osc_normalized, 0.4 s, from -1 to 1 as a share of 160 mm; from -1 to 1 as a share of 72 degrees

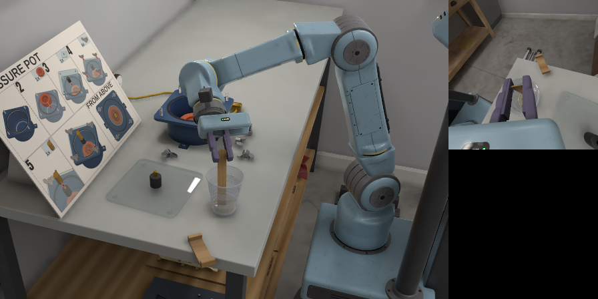R 378 329 141, -44 79 -43, 87 49 1, 17. Camera 132 1173 732, 22 -81 -55, -96 -29 3

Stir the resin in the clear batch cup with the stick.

[0.007, -0.153, 0.002, 0.000, 0.000, 0.000, 0.99]
